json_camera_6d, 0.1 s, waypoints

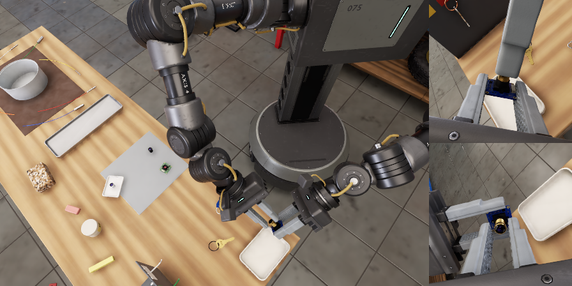R 132 186 660, 68 66 32, -73 61 30, 20. L 158 210 672, -73 63 28, -1 -42 91, 31. Camera 819, -6 -48 -87
{"right": {"position": [0.132, 0.186, 0.660], "rotation": [0.000, 0.439, -0.898, -0.730, 0.614, 0.300], "gripper": 0.020}, "left": {"position": [0.158, 0.210, 0.672], "rotation": [-0.684, -0.659, -0.313, -0.013, -0.418, 0.908], "gripper": 0.031}}

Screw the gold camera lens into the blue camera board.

{"right": {"position": [0.131, 0.185, 0.660], "rotation": [0.591, -0.240, -0.770, -0.429, 0.715, -0.552], "gripper": 0.020}, "left": {"position": [0.157, 0.210, 0.672], "rotation": [-0.681, -0.659, -0.318, -0.008, -0.428, 0.904], "gripper": 0.021}}
